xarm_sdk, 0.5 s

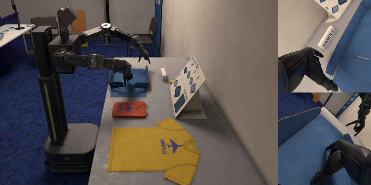R 496 -68 18, 0 0 -100, 17 99 0, 61, tips 12 -11 103, 13 88 104, 5 37 63, -8 34 56, -18 33 50. L 643 221 80, -2 2 -100, -91 42 2, 61, tips 13 10 103, 13 -89 104, 5 -37 63, -8 -33 56, -18 -32 50. Base. Camera 560 -1746 808, 2 89 -46, 100 -2 1
right.set_servo_cartesian([495.8, -67.5, 17.6, -179.9, -0.1, 170.2])
right.set_gripper_position(639)
right.move_thumb(12.4, -10.8, 103.1)
right.move_index(12.7, 88.0, 104.2)
right.move_middle(5.1, 36.8, 62.5)
right.move_ring(-8.2, 33.8, 55.9)
right.move_little(-18.2, 32.8, 50.4)
left.set_servo_cartesian([642.9, 220.5, 79.6, 178.6, 0.6, -115.1])
left.set_gripper_position(640)
left.move_thumb(12.6, 10.5, 102.9)
left.move_index(13.1, -88.9, 103.7)
left.move_middle(4.9, -36.7, 62.8)
left.move_ring(-8.3, -33.4, 55.8)
left.move_little(-18.2, -32.4, 50.4)
base.move(0.0, 0.0, 0.0)

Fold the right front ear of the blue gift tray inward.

right.set_servo_cartesian([495.4, -67.3, 1.2, -179.9, -0.1, 170.2])
right.set_gripper_position(641)
right.move_thumb(12.3, -10.9, 103.7)
right.move_index(12.3, 88.7, 104.0)
right.move_middle(5.1, 36.8, 62.8)
right.move_ring(-8.2, 33.8, 56.1)
right.move_little(-17.9, 32.3, 49.9)
left.set_servo_cartesian([642.4, 220.5, 79.9, 178.6, 0.6, -115.1])
left.set_gripper_position(642)
left.move_thumb(12.7, 10.6, 102.8)
left.move_index(13.8, -88.7, 103.7)
left.move_middle(4.9, -36.7, 62.7)
left.move_ring(-8.3, -33.3, 56.0)
left.move_little(-17.9, -32.9, 50.8)
base.move(0.2, -0.1, 0.0)
